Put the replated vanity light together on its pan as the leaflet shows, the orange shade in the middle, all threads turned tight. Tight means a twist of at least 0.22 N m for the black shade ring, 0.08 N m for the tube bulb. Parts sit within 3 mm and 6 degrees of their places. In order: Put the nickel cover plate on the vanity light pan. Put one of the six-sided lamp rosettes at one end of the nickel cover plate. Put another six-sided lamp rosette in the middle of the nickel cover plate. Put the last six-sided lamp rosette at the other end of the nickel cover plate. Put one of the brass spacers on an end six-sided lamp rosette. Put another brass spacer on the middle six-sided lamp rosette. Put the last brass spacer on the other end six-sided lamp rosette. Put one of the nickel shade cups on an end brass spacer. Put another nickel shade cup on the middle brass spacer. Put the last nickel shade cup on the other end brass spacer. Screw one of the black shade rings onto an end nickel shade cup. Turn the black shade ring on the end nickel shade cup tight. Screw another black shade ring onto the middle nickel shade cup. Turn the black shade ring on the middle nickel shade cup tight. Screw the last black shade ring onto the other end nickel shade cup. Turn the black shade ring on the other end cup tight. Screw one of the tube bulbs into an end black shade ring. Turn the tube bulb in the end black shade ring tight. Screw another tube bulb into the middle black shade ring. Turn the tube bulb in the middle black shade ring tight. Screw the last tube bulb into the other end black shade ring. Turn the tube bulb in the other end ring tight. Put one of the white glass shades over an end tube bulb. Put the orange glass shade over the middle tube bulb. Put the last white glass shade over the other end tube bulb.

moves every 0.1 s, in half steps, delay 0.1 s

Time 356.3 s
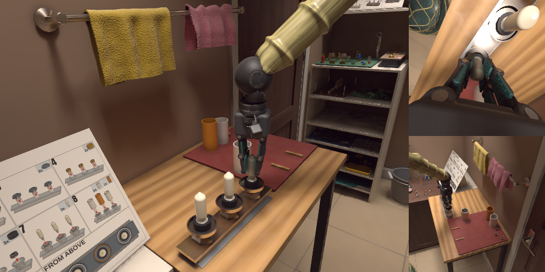C524 R526590400499600500407499537021e621458400

R501494498500414500500e516520573
R500494500500394500500e517532593
R499500502500386500500
R500502500499384498500e509546593
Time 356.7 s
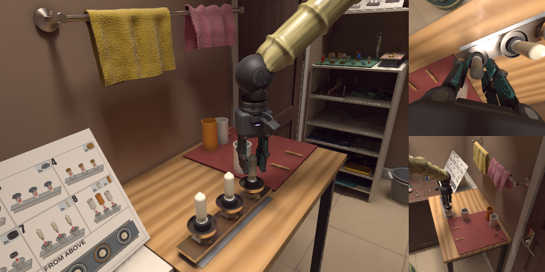C524 R526589400499600500403499474032e624462413

R499502498502384499500e509550591
R500502500500384500500
R500502500500384500500e506556577
R499500498500384500500
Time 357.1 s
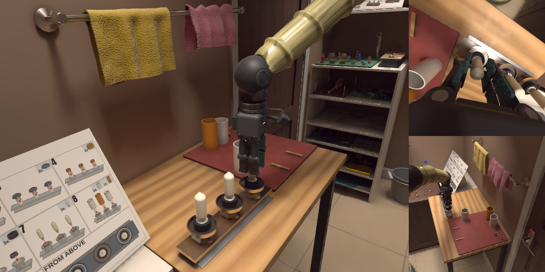C524 R526589400500600500460500408032e626473433

R500500500500386500500e502556564
R500500500500388500500
R500502500500388500500e499554552
R499502498500390500500e498556549
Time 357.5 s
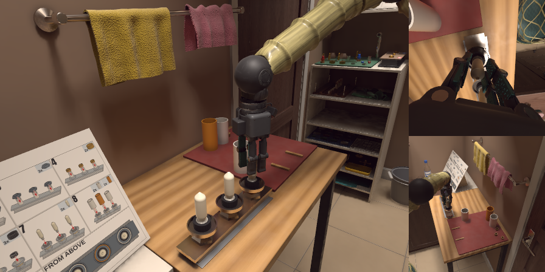C524 R526589400499600500545500411032e627485447

R499500498500390500500
R500500500500390500500e496550537
R500500500500392500500
R500502500500394500500e495546531
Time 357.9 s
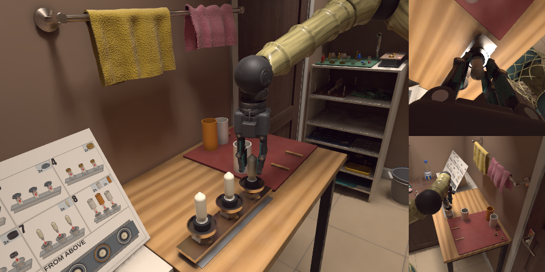C524 R526589400499600500597500474032e627496456

R499500498502394499500
R499502498500394500500e495542525
R499500498500396500500e497546526
R501500502500396500500
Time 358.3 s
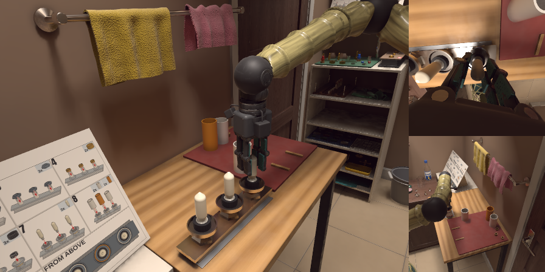C524 R526589400500600500585501552032e626505462

R500500500500394500500e495538518
R499500498500394500500
R499502498500398500500e494534514
R500502500500406500480
